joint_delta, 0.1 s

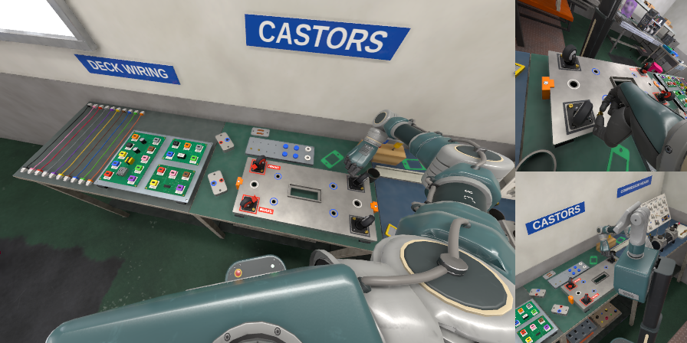R joints 56 61 -80 47 114 -100 -137, 397 -471 90, -16 -2 -99, -50 86 7, 2, tips 18 33 106, 19 56 108, 6 44 72, -10 40 64, -21 39 57. Torso joints 793. Base. Head -10 60. Camera 126 -12 718, 49 -9 -87, -17 -98 0

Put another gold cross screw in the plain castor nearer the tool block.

R480468501449490513472499t500500500i500500500m500500500r500500500l500500500 B500500500 E501500
